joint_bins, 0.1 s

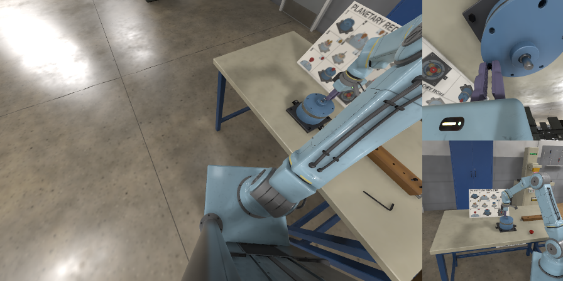R joints 42 27 8 100 -21 62 -68, 464 -300 962, 1 0 -100, -31 95 0, 8. Torso joints 462. Camera 1 188 1428, 43 3 -90, 6 -100 0

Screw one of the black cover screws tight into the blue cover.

120 128 117 128 134 126 166 0 128
